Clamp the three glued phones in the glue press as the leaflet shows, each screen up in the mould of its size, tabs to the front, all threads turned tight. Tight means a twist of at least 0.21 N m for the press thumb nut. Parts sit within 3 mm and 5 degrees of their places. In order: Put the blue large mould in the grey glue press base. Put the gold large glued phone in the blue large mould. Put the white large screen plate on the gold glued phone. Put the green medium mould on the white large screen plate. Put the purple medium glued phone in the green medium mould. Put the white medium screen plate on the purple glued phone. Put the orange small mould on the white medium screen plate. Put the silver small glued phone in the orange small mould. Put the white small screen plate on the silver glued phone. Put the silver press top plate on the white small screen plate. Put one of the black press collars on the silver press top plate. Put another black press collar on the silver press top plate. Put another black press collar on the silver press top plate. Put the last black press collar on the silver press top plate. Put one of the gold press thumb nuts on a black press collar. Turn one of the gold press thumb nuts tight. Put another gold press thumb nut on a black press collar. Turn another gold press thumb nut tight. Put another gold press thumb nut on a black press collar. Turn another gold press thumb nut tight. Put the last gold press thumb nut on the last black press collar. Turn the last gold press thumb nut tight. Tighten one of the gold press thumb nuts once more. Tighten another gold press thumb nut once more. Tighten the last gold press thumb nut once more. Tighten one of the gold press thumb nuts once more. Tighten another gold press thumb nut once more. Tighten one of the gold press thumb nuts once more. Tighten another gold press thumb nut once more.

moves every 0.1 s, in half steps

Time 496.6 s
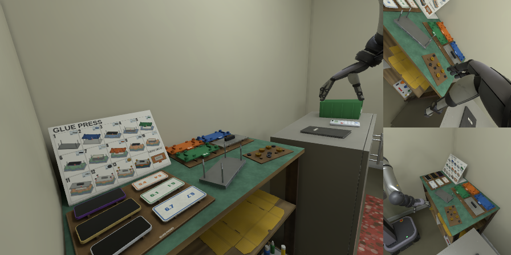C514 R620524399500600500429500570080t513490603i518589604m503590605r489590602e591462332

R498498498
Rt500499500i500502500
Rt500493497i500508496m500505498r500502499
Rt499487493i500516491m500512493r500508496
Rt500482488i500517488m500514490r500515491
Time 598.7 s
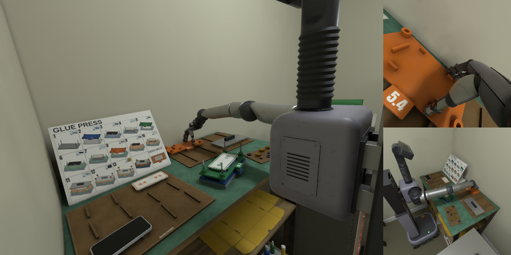C514 R482585503484598491435497576080t513491604i518586605m504588605r489588602e555534436

hold
Rt500507501i500497500m500495500r500495500
Rt500515501i500489500m500487500r500487500
Rr500487500
Rt499500500m500486501r500487500
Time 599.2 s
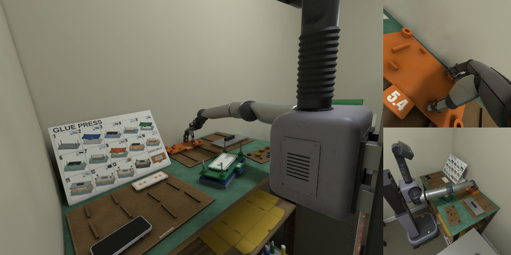C514 R482585503484598491435497576072t513496604i518578607m504583605r489579602e555534436

Rt500498500i500492499m500499501r500487500
Ri500489500
Rt500509501i500498500m500498500r500503500
Rt500525501i500494500m500493500r500508500
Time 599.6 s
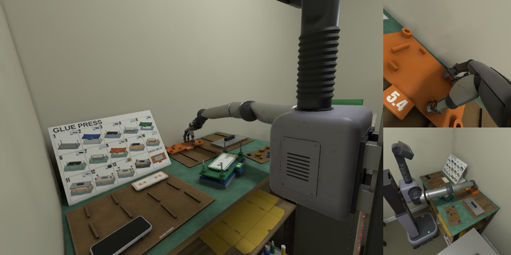C514 R482585503484598491435497576067t513495604i518568605m504581605r489566602e555534436

Rt501536499i499489499m500488500r500505500
Rt502538497i499485498m500486500r500499500
Rt502536495i500487497m500480498r500498500
Rt501533495m500476498r500497500
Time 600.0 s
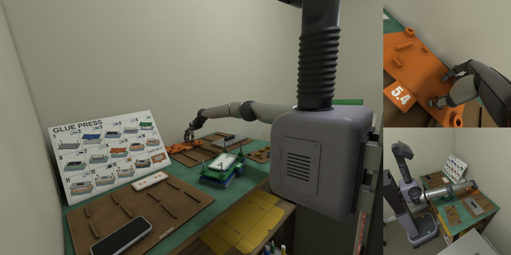C514 R482585503485598490435498576054t514504605i517555604m503587605r489570602e555534435

Ri500496499m501473498
Rr500498500
Rt500531495
Rt500533494m501471498r500498500
hold
R498494498
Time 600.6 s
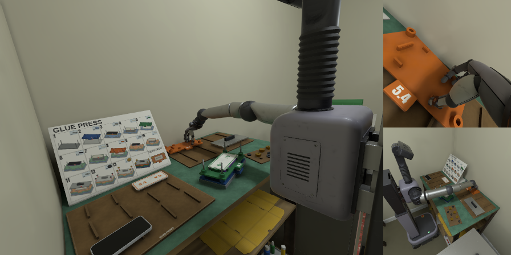C514 R482585503485598490435498576051t514505605i517551603m503587605r489568602e555534435

R498480498
R498462500t499532494m501470497
R498446498
R498434498
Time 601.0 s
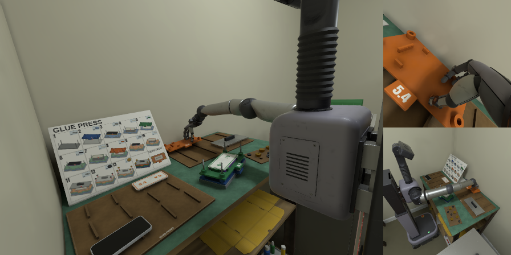C514 R482579503485598490435498576051t514506605i517551603m502588605r489567602e555531436

R499436496
R500454498
Rt498532494m502470497
R500490498
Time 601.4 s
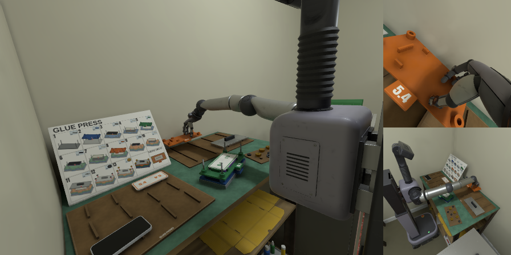C514 R482572503485598490435498576051t514506605i517551603m502588605r489567602e555528435

hold
hold
Rt498531494m502470497
hold
R511494496
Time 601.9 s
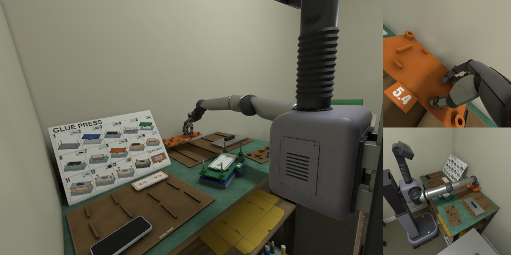C514 R482572503485598490435498576051t512505605i517551603m503587605r489567602e555528435

R531492496500496502500
R560486493500490502500
R590480488499484504500e618460532
R608474485497480504500e632466524
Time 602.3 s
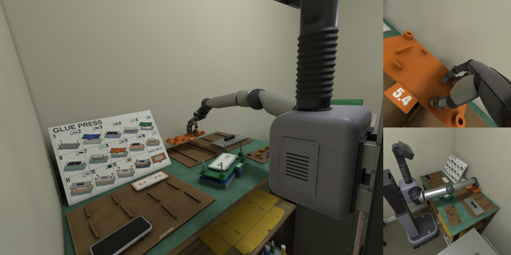C514 R491570502484598489432497573051t512505605i517551603m503587605r489567602e568522439

R619472483497478504500e636478515
R623472484498478502500e629488505
R623474482498478502500e622500500
R623474484498478502500
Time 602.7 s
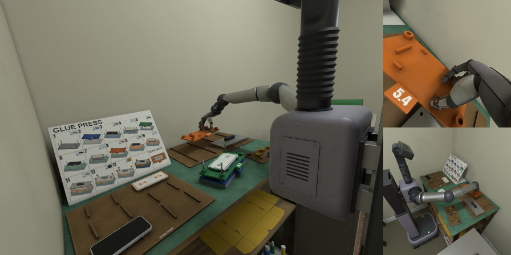C514 R512566500484598486423497564051t511505605i517551603m503587605r489567602e591519441

R625474484497478504500
R623472486497478504500
R619474485498478502500
R602478486498480502500
